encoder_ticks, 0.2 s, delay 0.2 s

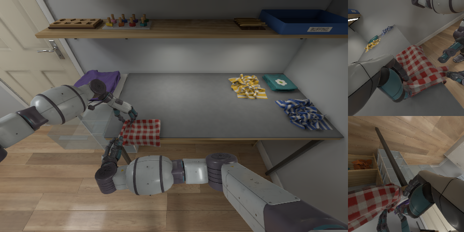R joints 57 1 -95 92 -26 -72 -41, 561 310 830, 100 -9 1, 7 74 -67, 29, tips 21 33 153, 30 82 155, 6 82 155. L joints 73 50 -70 76 106 -66 -75, 706 291 833, -2 2 -100, -1 100 2, 29, tips 21 -33 153, 29 -82 155, 6 -83 154. Torso joints 522. Base. Head 0 49. Camera 162 0 1494, 66 0 -75, 0 -100 0
2700,2056,963,3098,1755,1232,1578,29,21,33,153,30,82,155,6,82,155,2874,2612,1252,2918,3258,1292,1193,29,21,-33,153,29,-82,155,6,-83,154,522,0,0,2048,2048,2603

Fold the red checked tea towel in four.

2691,2052,948,3113,1744,1208,1583,29,21,33,153,30,83,155,6,83,155,2883,2623,1246,2917,3237,1279,1197,29,21,-34,153,29,-83,155,6,-84,155,522,0,0,2048,2046,2603
